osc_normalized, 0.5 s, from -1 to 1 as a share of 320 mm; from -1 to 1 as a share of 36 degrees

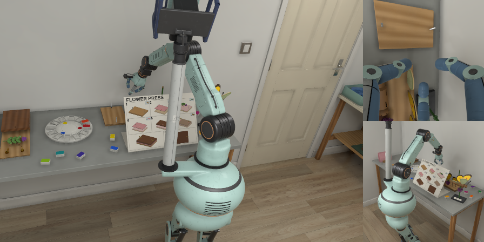R 598 358 204, 35 35 -87, 92 -31 24, 43, tips 0 -29 146, 25 14 147, -25 15 146. Base. Camera -1130 420 1113, 82 -19 -54, -15 -98 12

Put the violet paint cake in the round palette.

[0.206, -0.396, 0.013, 0.013, -0.028, -0.451, 0.40, 0.000, 0.000, 0.000, 0.000, 0.000, 0.000, 0.000, 0.000, 0.000, 0.000, 0.000, 0.000]
